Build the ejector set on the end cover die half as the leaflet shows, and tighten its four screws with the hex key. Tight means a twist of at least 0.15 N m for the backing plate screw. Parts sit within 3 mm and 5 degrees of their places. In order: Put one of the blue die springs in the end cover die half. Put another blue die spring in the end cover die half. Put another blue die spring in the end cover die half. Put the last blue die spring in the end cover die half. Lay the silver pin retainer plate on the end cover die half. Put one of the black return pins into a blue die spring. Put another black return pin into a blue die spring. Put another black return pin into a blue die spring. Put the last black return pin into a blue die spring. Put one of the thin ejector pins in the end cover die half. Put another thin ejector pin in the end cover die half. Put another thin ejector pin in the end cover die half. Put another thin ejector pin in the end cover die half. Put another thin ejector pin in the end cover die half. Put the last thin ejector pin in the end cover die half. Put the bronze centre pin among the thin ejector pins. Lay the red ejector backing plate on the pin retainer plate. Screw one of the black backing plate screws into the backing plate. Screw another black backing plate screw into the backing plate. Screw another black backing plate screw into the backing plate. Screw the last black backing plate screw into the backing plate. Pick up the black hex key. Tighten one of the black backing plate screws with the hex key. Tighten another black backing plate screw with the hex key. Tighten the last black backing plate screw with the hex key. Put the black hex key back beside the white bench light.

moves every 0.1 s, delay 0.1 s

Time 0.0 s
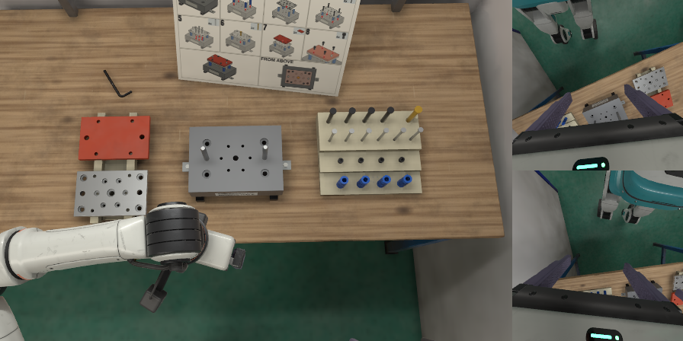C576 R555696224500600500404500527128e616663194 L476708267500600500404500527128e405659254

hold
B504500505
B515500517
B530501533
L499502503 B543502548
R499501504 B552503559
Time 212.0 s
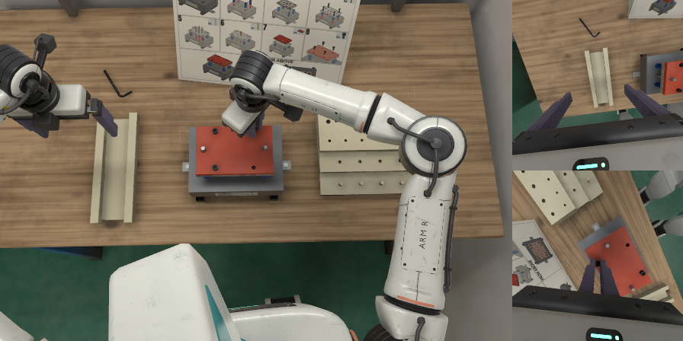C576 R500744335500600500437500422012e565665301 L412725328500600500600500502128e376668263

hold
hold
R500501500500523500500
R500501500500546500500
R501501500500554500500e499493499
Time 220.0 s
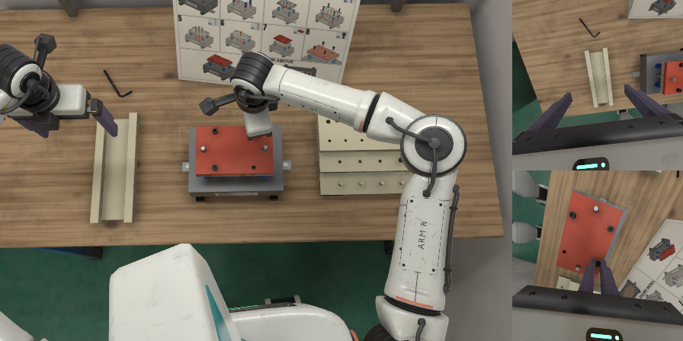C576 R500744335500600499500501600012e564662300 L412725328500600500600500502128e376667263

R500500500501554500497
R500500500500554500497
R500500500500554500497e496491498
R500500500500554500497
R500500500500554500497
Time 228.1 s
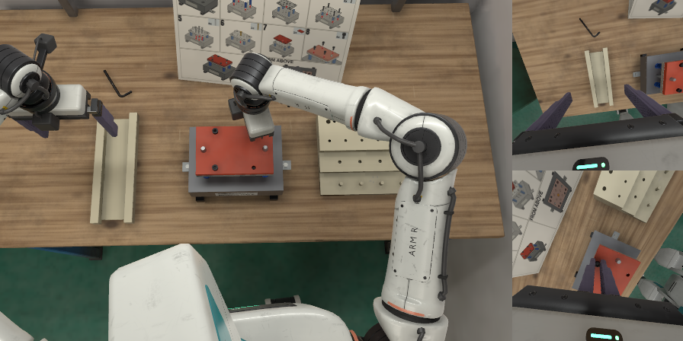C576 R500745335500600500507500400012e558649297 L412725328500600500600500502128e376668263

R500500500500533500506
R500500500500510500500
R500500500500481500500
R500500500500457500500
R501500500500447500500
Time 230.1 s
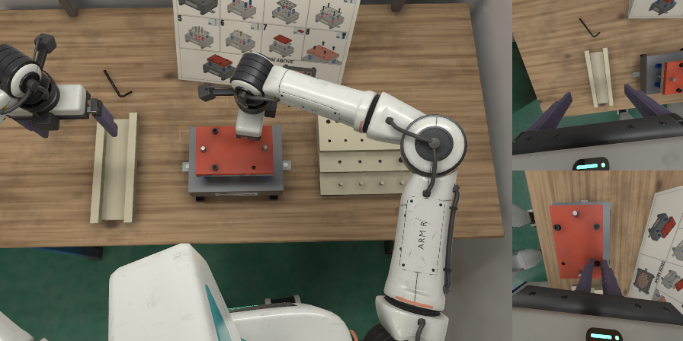C576 R500745335500600500484500599018e565663300 L412725328500600500600500502128e376668263

R500500500500445500500e500503501
R500500500500445500500
R500500500500445500500
R500501500500445500500
R500500500500445500500
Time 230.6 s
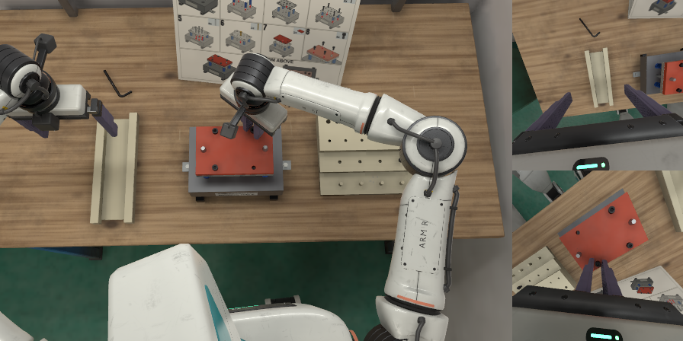C576 R500745335500600500411500545018e566666301 L412725328500600500600500502128e376668263

R500500500500445500500
R500500500500445500500e499503501
R500500500500445500500
R500500500500445499500
R500500500500448499500
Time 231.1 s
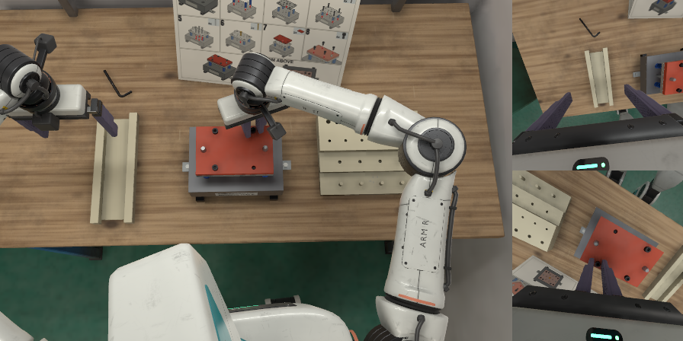C576 R500745335500600500416500446018e566669301 L412725328500600500600500502128e375668263

R500500500500467500500
hold
hold
hold
R500500500500503500491
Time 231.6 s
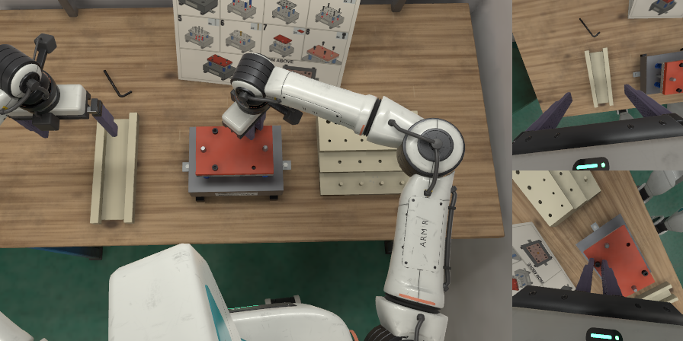C576 R500745335500600500434500424018e566670301 L412725328500600500600500502128e375668263

R500500500500509500500
R500500500500526500500
R500500500500542500500e497494500
R500500501500550500500
R500500501500551500500
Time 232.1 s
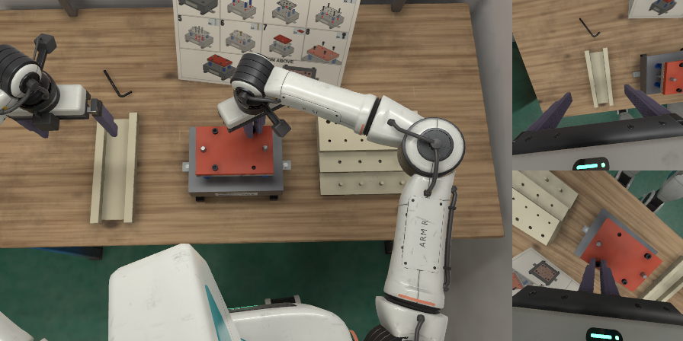C576 R500745335500600500402500480012e566668301 L412725328500600500600500502128e376668263

R500500501500551500497
R500500501500552500500
R501500501500552500500e499493499
R501500501500551499500
R501500501500551499500
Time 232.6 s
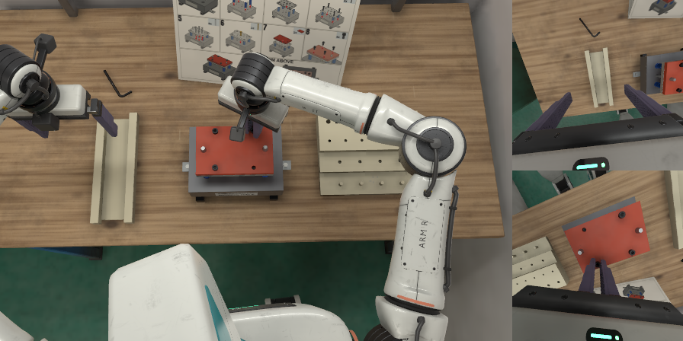C576 R500745335500600499422500562012e565665301 L412725328500600500600500502128e376668263

R501500501501552500500
R501500501501552500500
R501500501500551499500
R501500500500551499500e497493499
R501500500500551500500
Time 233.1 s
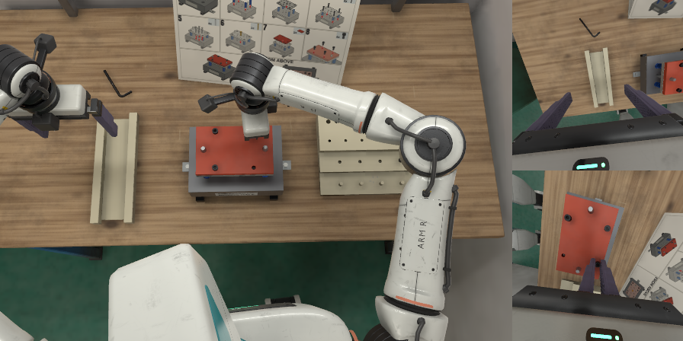C576 R500745335500600500507500600012e565663300 L412725328500600500600500502128e376668263

R501500500500552500500
R501500500500552500500e498491498
R501500500500551499500
R501500500500551499500
R501500500500551499500
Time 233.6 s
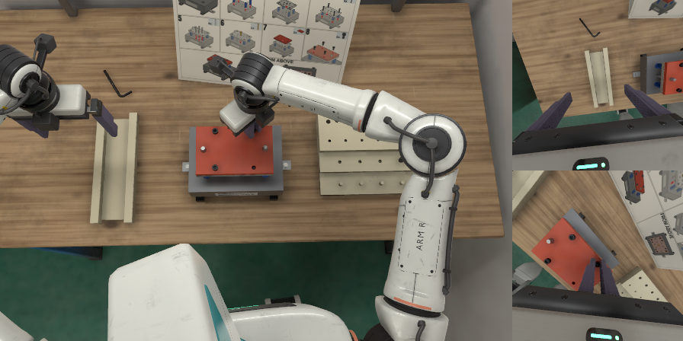C576 R500745336500600500586500550012e563659300 L412725328500600500600500502128e376668263

R501500500500551500500
R501500500500552500500
R500500500500552499500e494489497
R500500500500551499500
R500500500500551499500
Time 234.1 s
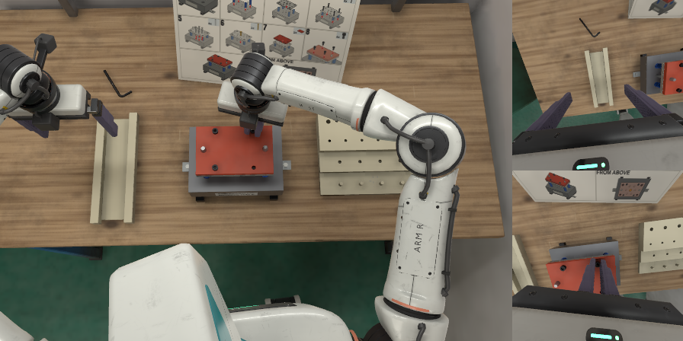C576 R500745336500600500590500457012e561655299 L412725328500600500600500502128e376668263

R500500500500551500500
R500500500500551500500
R500500500500552500500
R500500500500548499508
R500500500500530499500
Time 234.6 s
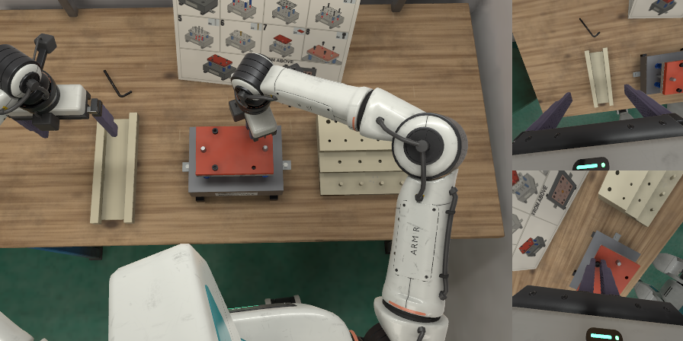C576 R500745335500600500518500402012e559650297 L412725328500600500600500502128e376668263

hold
hold
R500500500500500500500
hold
R500500500500496500500
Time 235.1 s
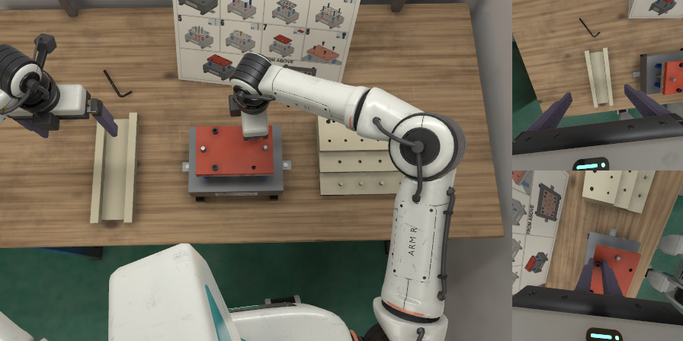C576 R500745335500600500509500400020e558650297 L412725328500600500600500502128e376668263

R500500500500478500500e501501500
R500500500500459500500
R500500500500450500500
R500500500500449500500
R500500500500449500500
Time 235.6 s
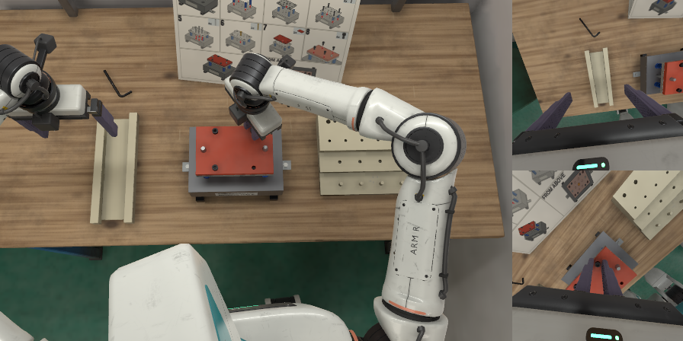C576 R500745335500600500571500430020e560653298 L412725328500600500600500502128e376668263

R500500500500448500500
R500500500500448500500
R500500500500449500500
R500500500500449500500e503506502
R500500500500448500500
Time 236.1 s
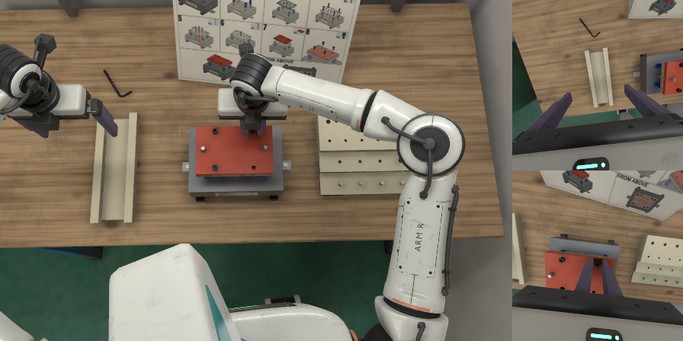C576 R500745336500600500596500528020e563658299 L412725328500600500600500502128e376668263

R500500500500448500500
R500501500499449500500
R500500500500449500500
R500500500500449500500
R500500500500448500500e501505501
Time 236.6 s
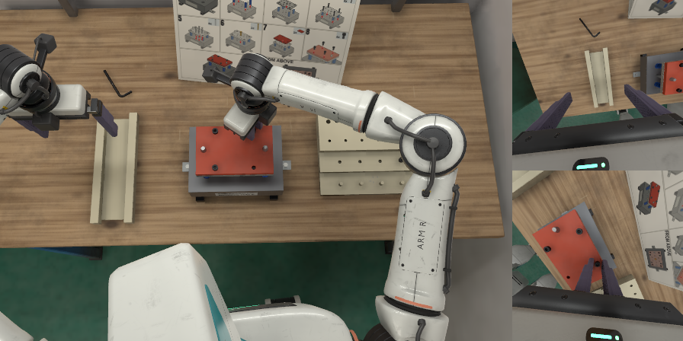C576 R500745335500600500531500595020e564662300 L412725328500600500600500502128e375667263

R500500500500452500500
R500500500500470500500
hold
hold
R500500500500500500500
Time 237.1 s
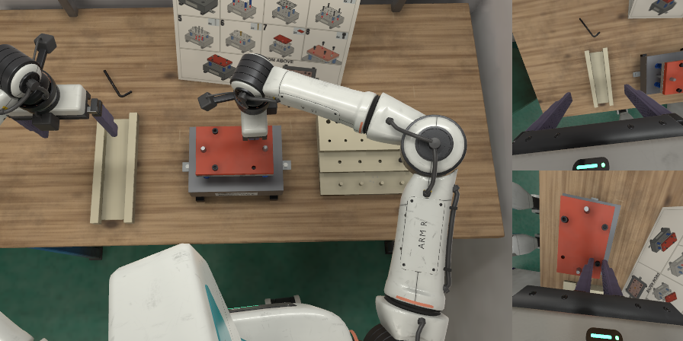C576 R500745335500600500494500600020e565663300 L412725328500600500600500502128e375668263

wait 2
R501489500
R505478500500498500504
R519481498500492500500
R533491496499485500500
R541500496499482500500e535499490
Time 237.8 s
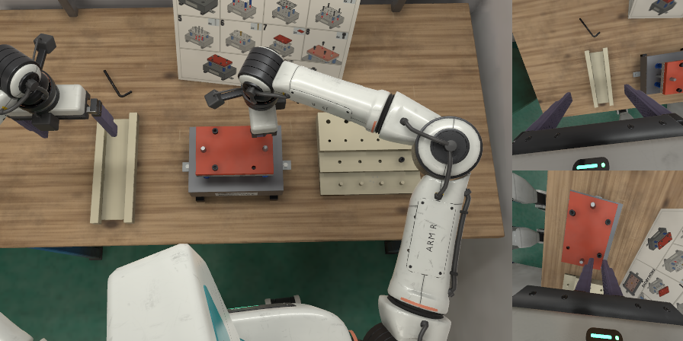C576 R510738334500600500479500598024e573660298 L412725328500600500600500502128e375668263

R542507497500482500500e536501488
R542511496500482500500
R543513496499481500500
R543515496499481499500
R542515496500482499500
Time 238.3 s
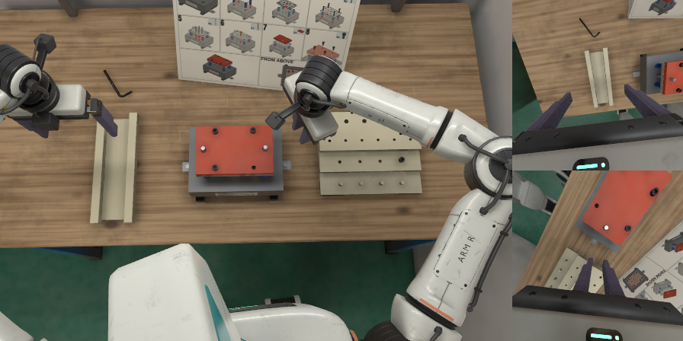C576 R533744332500600500446500584024e592664290 L412725328500600500600500502128e375668263

R541515496500482500500
R542515496500482500500
R542514496500481499500
R542514496500481499500e523507480
R542514496499482499500e521507480
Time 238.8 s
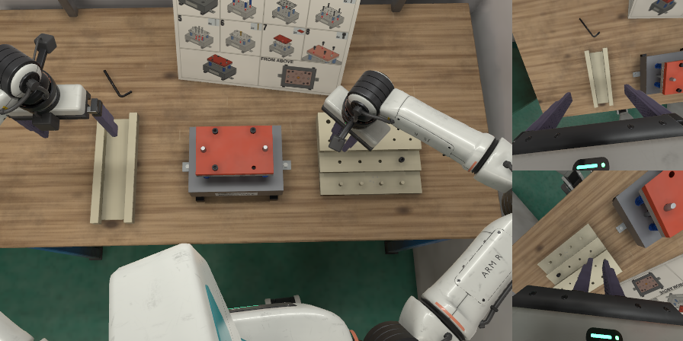C576 R556752330500600500421500561024e608669279 L412725328500600500600500502128e375668263

R542514496500482500500e520507479
R542515496500482500500
R542514496500481499500
R542514496500481499500
R541515497500482500500
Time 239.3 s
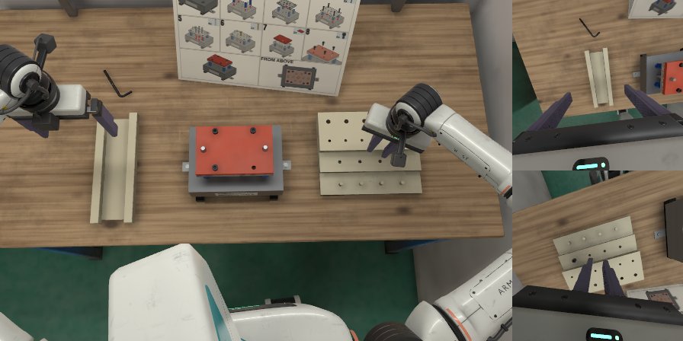C576 R577759328500600500406500533024e618674267 L412725328500600500600500502128e375667263

R539516497500483500500
R533517497500485499500
R521516498500491499500
R509513499500496499500
R503509500
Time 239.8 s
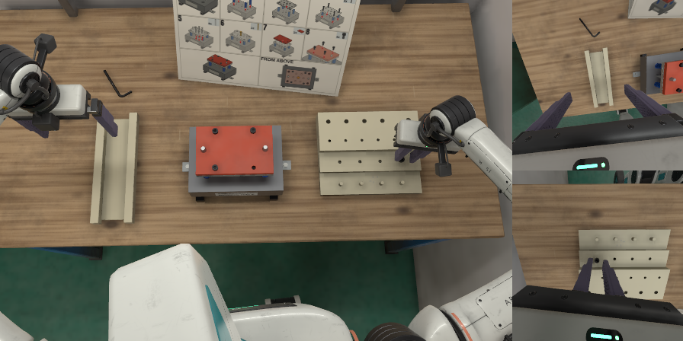C576 R591768326500600500401500512024e621677261 L412725328500600500600500502128e375667263

R500505500
R500502500
hold
hold
hold
R499508501
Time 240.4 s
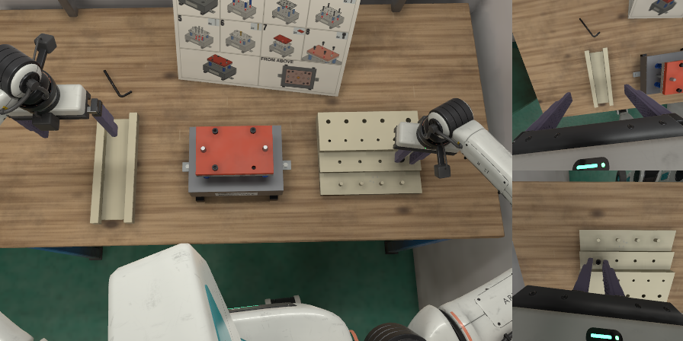C576 R591769326500600500401500512024e621678262 L412725328500600500600500502128e375667263

R499515501500500500486
R499512501
hold
hold
R500498500500500501497
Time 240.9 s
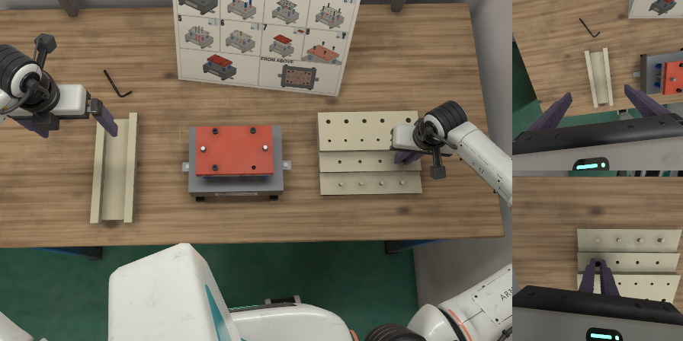C576 R591773327500600500401500512012e620679263 L412725328500600500600500502128e375667263

R500488500
R500475500500500500500
R496462499500498499500
R490455498500496500500e501486496
R475463497500490500500e497487504
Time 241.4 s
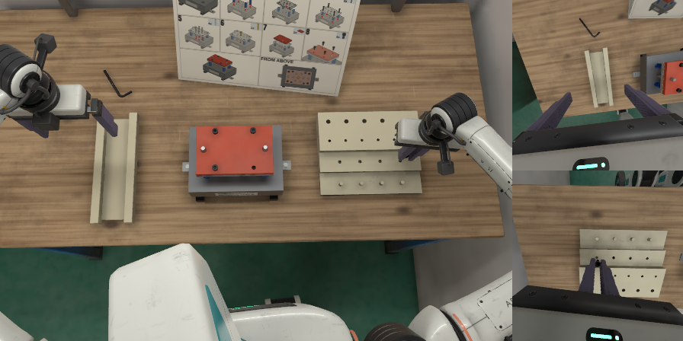C576 R589758326500600500400500509012e622675260 L412725328500600500600500502128e375668263

R461476494499485500500
R454486493499482500500
R453488494500481500500
R453489493500481500500
R453488493499481500500
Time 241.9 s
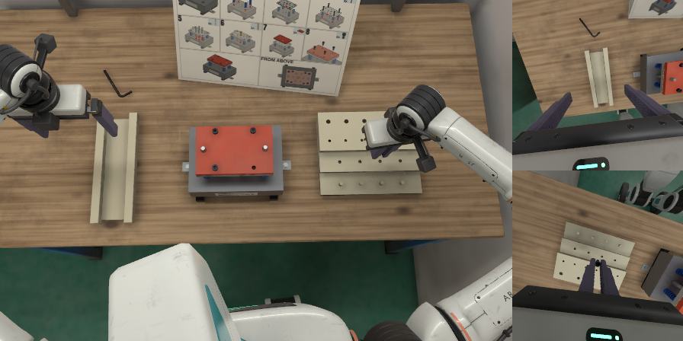C576 R563748323501600500404501473012e616671269 L412725328500600500600500502128e376668263

R453488493499481501500e480488523
R453488493500481501500
R454488493500481500500
R453488493500482500500
R453489494500482501500
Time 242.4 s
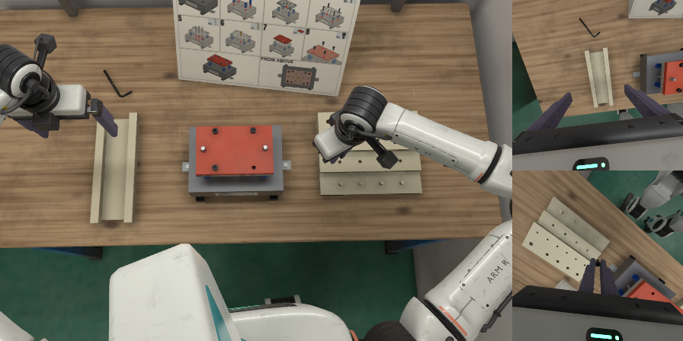C576 R540742320501600500417501444012e603665282 L412725328500600500600500502128e376668263

R453488494500481501500e470489521
R453488493499481501500e467488520
R453488493500481500500
R454488494500482500500
R455489494500482501500
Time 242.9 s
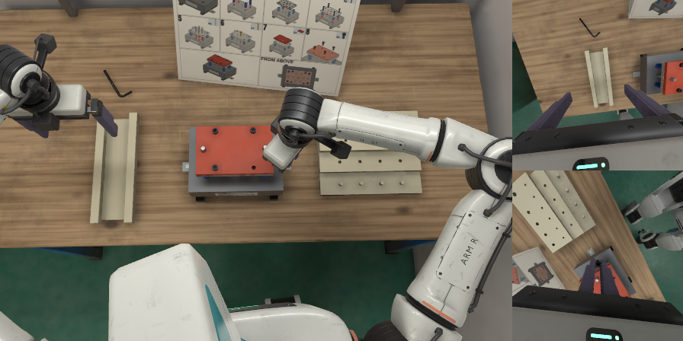C576 R514736316501600500442500419012e584660293 L412725328500600500600500502128e376668263

R461497494500484501500
R469506495500488501500
R482510498500493501500
R494510499
R499507500
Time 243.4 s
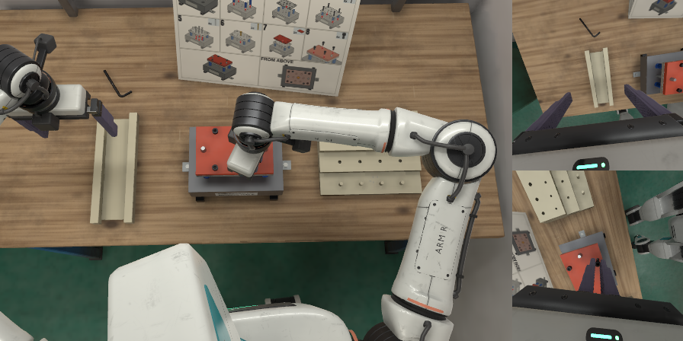C576 R500738314500600500459500409012e573662298 L412725328500600500600500502128e376668263

R500504500
R500502500
hold
hold
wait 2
R500503500
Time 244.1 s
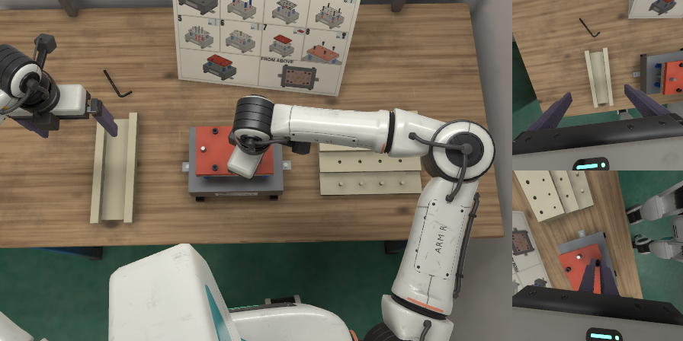C576 R500739314500600500458500409012e573662298 L412725328500600500600500502128e376668263

R500507500e499499500
R500508500
R500507500
R500507500
R500507500
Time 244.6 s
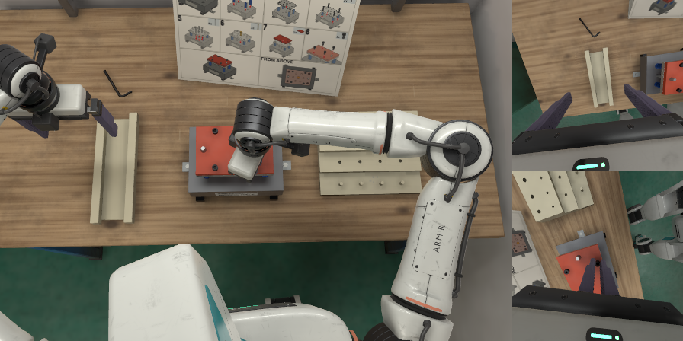C576 R500743314500600500458500409012e573663299 L412725328500600500600500502128e376668263

R500504500
hold
hold
R501501500500523500500
R501501500500546500500
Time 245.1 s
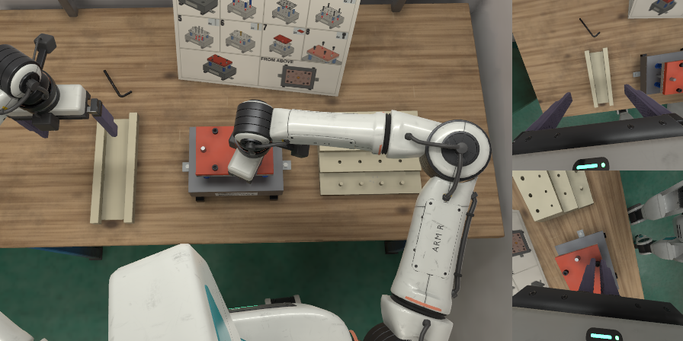C576 R500744314500600500438500421012e573663299 L412725328500600500600500502128e376668263

R501501500500554500500
R501501500500554499500e497492499
R500501500500555499500
R500501500500555500500
R500501500500555500500e500492498
